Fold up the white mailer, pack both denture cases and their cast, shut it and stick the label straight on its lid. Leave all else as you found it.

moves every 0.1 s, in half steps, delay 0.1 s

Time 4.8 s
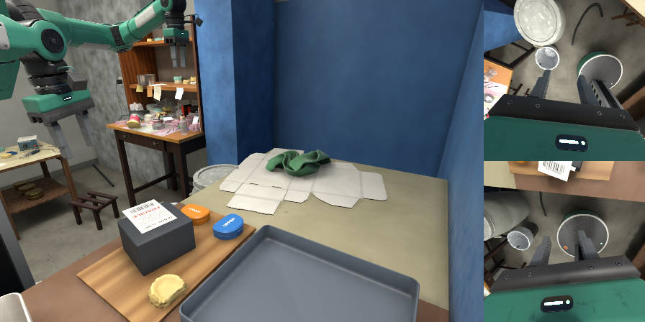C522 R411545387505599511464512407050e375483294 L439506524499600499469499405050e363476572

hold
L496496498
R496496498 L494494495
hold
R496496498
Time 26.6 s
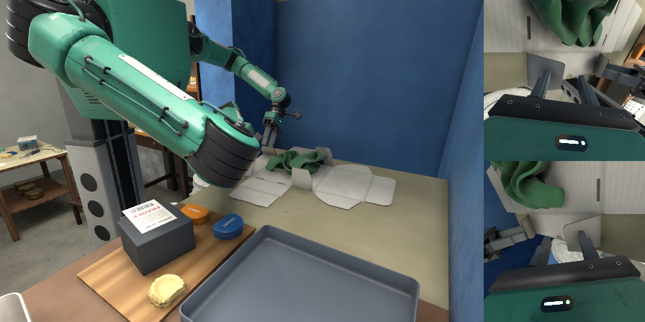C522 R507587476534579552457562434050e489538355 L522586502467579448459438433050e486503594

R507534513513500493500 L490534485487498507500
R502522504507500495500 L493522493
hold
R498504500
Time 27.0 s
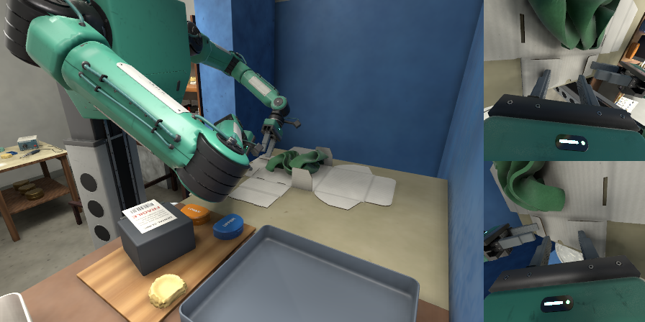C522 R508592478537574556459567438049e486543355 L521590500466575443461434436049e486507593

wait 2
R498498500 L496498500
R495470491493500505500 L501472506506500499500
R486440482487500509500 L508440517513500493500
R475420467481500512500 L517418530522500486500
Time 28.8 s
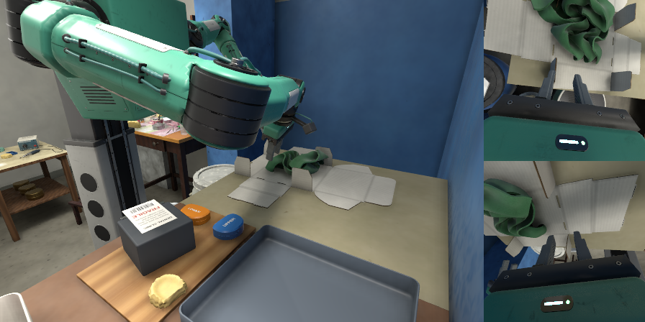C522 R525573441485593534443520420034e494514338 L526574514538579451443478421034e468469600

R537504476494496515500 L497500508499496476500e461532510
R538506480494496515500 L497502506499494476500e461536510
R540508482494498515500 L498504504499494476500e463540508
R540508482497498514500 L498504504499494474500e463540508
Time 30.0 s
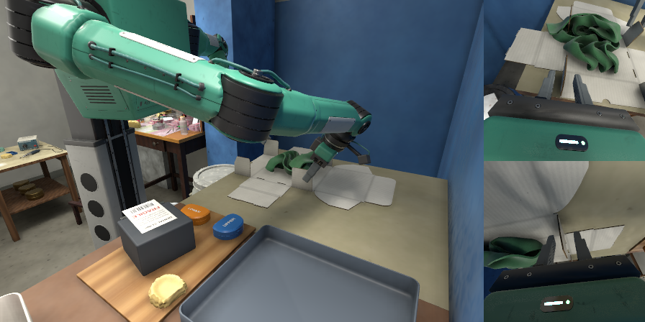C522 R547589432460588526444500417034e500519358 L525584518574550455448500415034e469487601

R485518505 L496504498
R492508501
hold
R498498500
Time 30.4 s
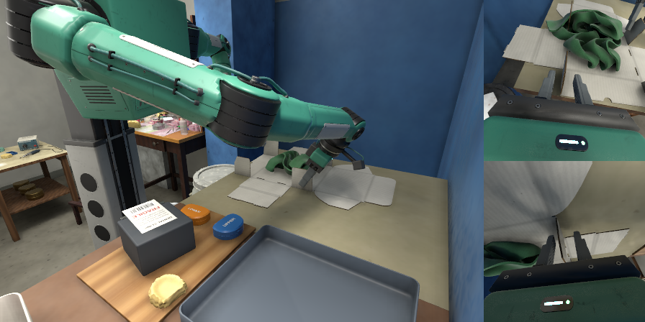C522 R546592433461588526444500417034e500521358 L525585517574550455448500415034e470487601

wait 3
R498498500
hold
hold
R498498500
hold
hold
R504498502500498500495 L498498500500500500495
R508498505
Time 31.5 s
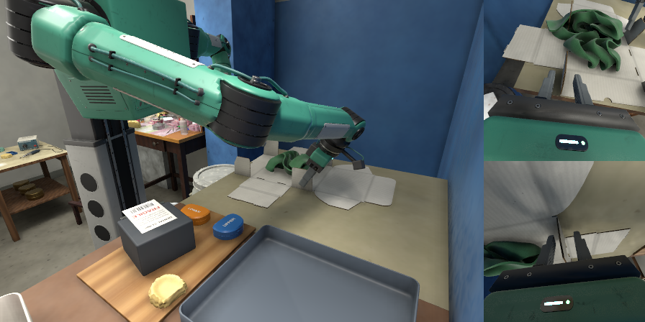C522 R547592434460588526445500416029e500521359 L525585517574550455448500415029e470487601

R506498505500498500495 L498498500500500500495
hold
R498498500500500498495 L498498498500500498495
hold
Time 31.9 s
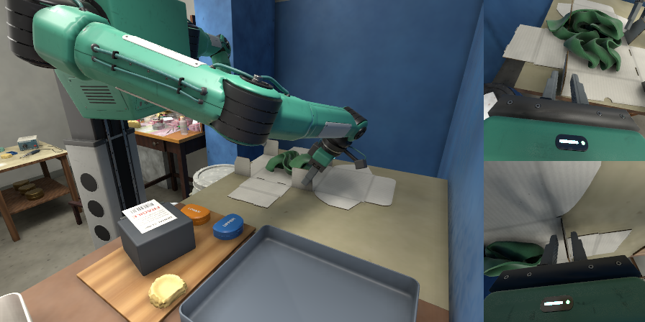C522 R547592434460588525445500416019e500520361 L525585517574550455448500415018e471487601

R498498498500500500495 L498498498500500500495
hold
R496498500500500500495 L498498500500500500496
hold
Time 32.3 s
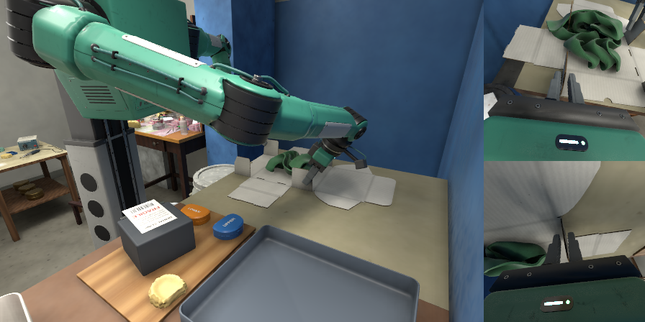C522 R547592434460588525445500416008e500520361 L525585517574550455448500415009e471487601

R498498500500500500497 L498498500500500500497
hold
R498498498500500500497 L498498498500500500497
hold
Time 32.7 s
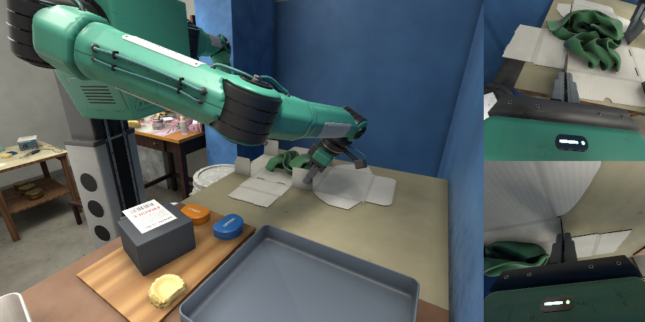C522 R547592434460588525445500416002e500520361 L526585517574550455448500415002e471487601

hold
R498498498500500500504 L498498500500500500504
R503498494 L502498496
R511498489500500498500 L513498489
R524496480497502494500 L528498481
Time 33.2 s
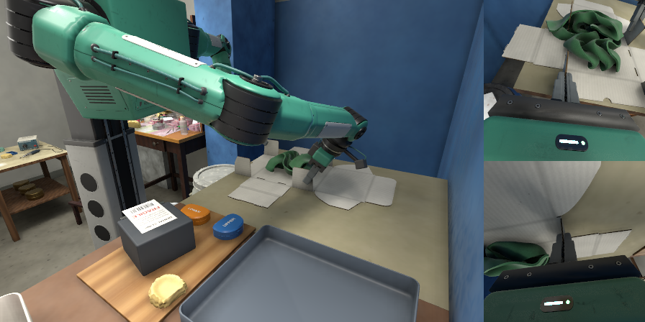C522 R548592434460588525446500416002e501520361 L526585517574550455448499415002e472488600

R535492471493502489500 L543498472500502498500
R546490465488502481500 L558498464500504498500
R553488459485502474500 L567498457e563518476
R555486457477504465500e505486492 L573500451500502500500e557526478
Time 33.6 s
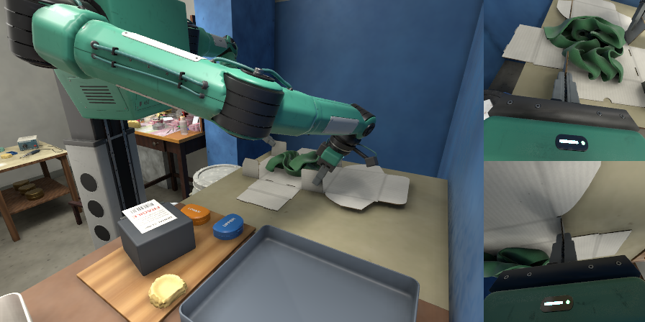C522 R558590426472594519444500417002e502516360 L539585509573550454447500415002e484490597

R555486457472504459500e508458485 L576500450500504500500e555530476
R555486457469504452504e512444485 L586502445
R552490461469502452500e511450491 L584500444500504500500
R543494472471500455500e508468501 L573500453
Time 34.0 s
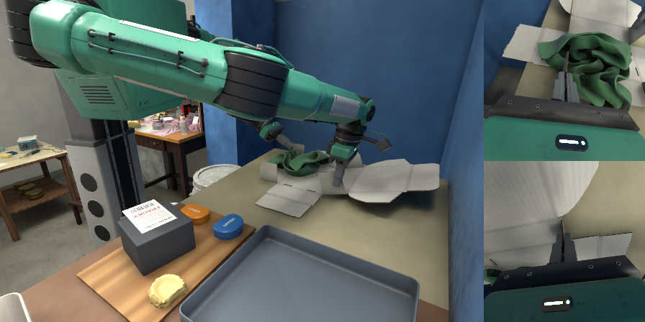C522 R569587418499600500442499419002e504506357 L553585500572551453445500417002e496495591

R532496479472500457500e506474503 L563500458500502500500
R517500490476500463500 L550494465505502509500
R509504495481498470500 L543490470512500521500
R502508500488498479500 L537486474517500528504
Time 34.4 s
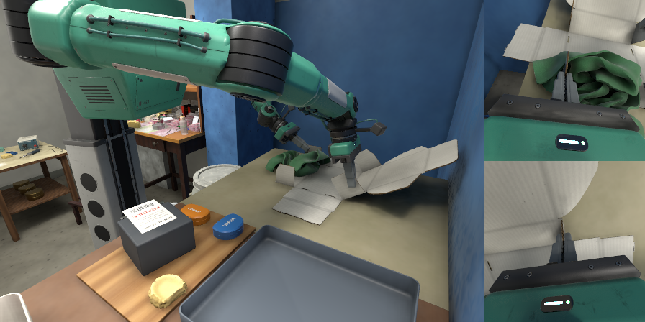C522 R576585413527594479440499420002e505501357 L566584493568556454443501418002e505494585

R498510502493498489500 L529486475519500530500
R498512504497498494500 L525486476519500532500
R498512504 L524490478521500534500
R498512504 L528494479521498534500
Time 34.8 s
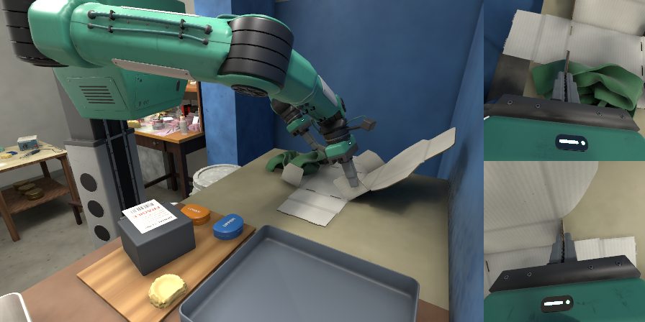C522 R577585412536589473440500420002e505500358 L572581488549580466442501418002e519480574

R500512502 L530496481523498533500e572420407
R502512502 L534500481525498535500e562446410
R504512500 L536504482525498535500e553474417
R504512500500498500500 L536508482525498535500e548502425
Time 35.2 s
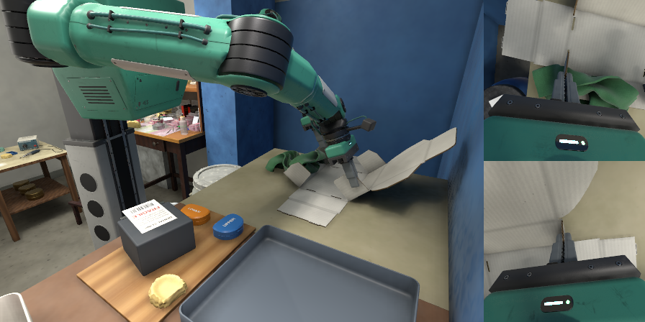C522 R577585412535590474440500420003e505500358 L577580485529594480443500418002e532466555

L534512483530498539500e545536432
R500512504498498498500 L534516481534498544500e548562425
R493510505494498495500 L528520481530498543500e544574422
R489512507491498487500 L526522483525500535500e536572425
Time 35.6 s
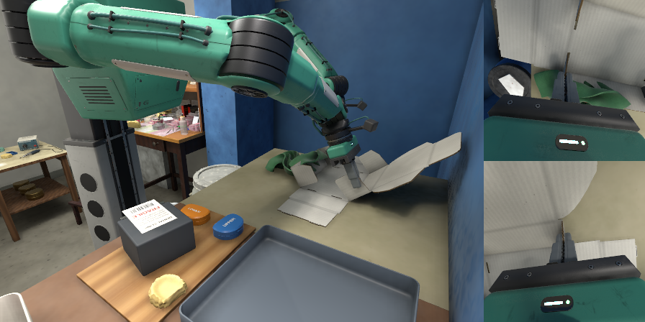C522 R578585412536589473440500420003e505500359 L584581480498600501443500418002e541476540

R485512510484498478500 L522524486514500518500e524554444
R480516514479498474500 L521524488
R476520516475498467500 L519526490
R476526518475496465500 L517526492500500498504
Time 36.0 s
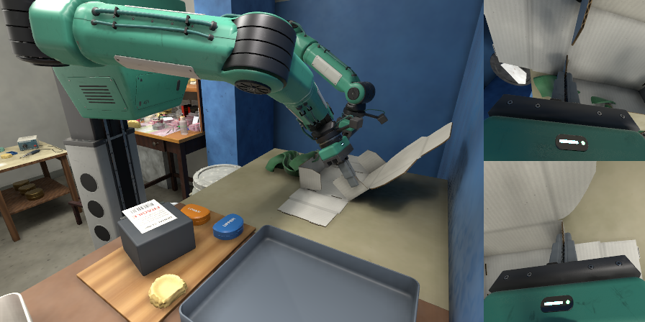C522 R575584414554574459440500420003e507499364 L589585476485598510443500418003e544484531

R476530516481498474500 L515522495
R478532514488498485500 L510518497
R485530510494498495500
R487530509498498502500
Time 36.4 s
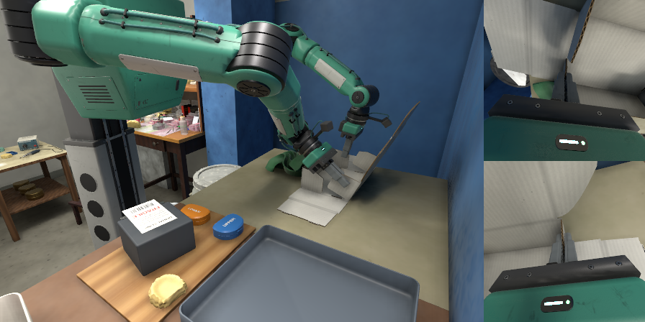C522 R572586416566558452440501420003e507503371 L590586475485598510443500418002e545486528

R491526505496498498500
R496522504491498489500 L504516500
R500518500493498491500 L504516500
hold
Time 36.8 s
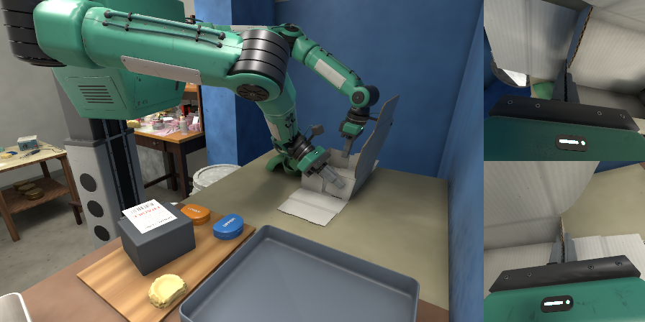C522 R570587418570550449440501420002e507505375 L591586475485598510442500418002e545486528

hold
hold
L502514500500498498528
L502510500
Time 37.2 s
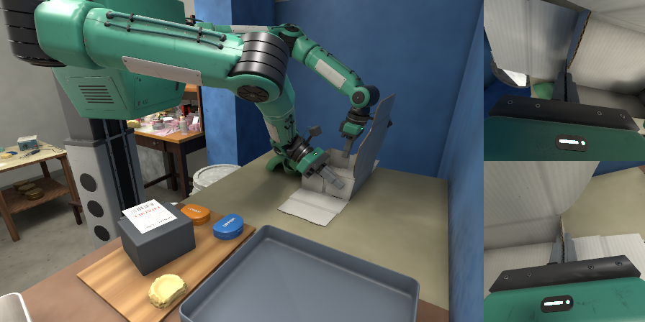C522 R570587418570550449441501420002e507505375 L591587474485598510443500418012e545486528

L504500502
L504478502498500498500
L508448503494500497500
L519428510490502497500
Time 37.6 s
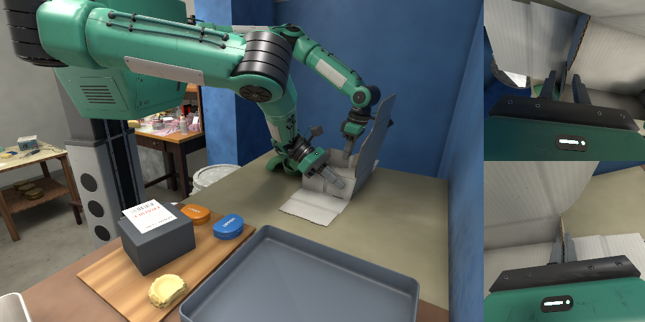C522 R571587418569551450441501419002e507504374 L592583475486599508443499418030e545484530

L543448531483502494500e488488539
L563486549475502491470e485512543
L570514562473504491500e484534541
L568524565473504491500e484546535
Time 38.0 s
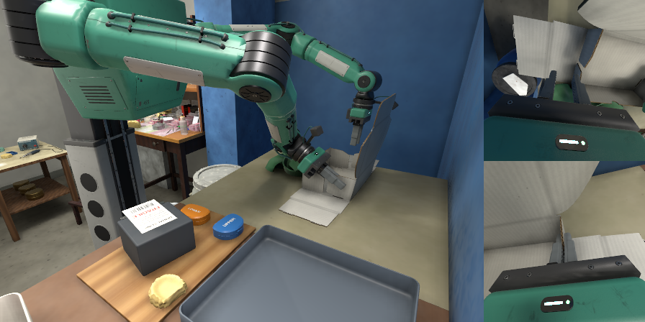C522 R571587418570551450441501419002e508504374 L604577484491599492441488420007e541485540

L566526565471504491500e487548525
L566526565471502489500
L562532563473502489500
L558540558475504489500
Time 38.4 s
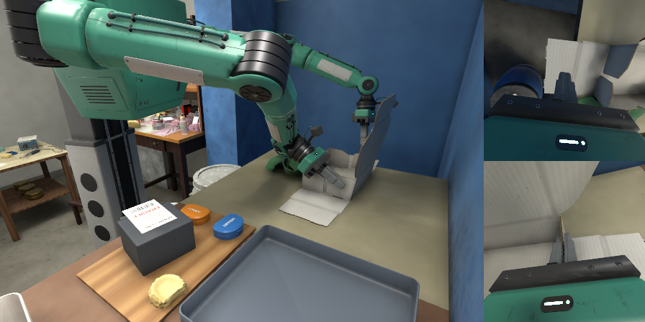C522 R571587418570551450441501419002e507504374 L619583498498596471438476425000e539496544

L540562540483502492500
L518578518492500497500
L504554504
L498518498500500498500
